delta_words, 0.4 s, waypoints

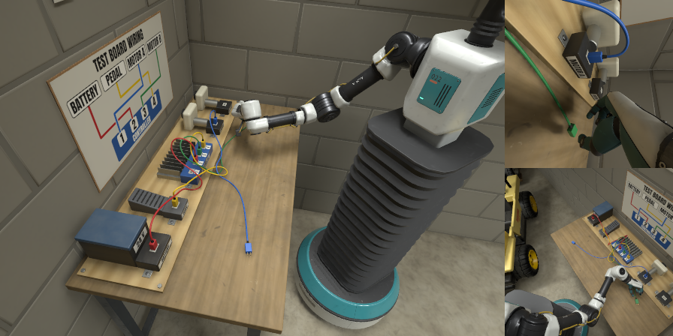R 11 728 1111, 39 72 57, -83 0 56, 20, tips 15 22 124, 15 71 126, 6 44 74, -10 40 66, -22 39 59. Base. Camera 782, 4 68 73, 100 -6 0

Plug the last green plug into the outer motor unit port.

R right 14 down 29 away 20 cw 2 close 18t501508499i501491499m500500499r500500500l501501499
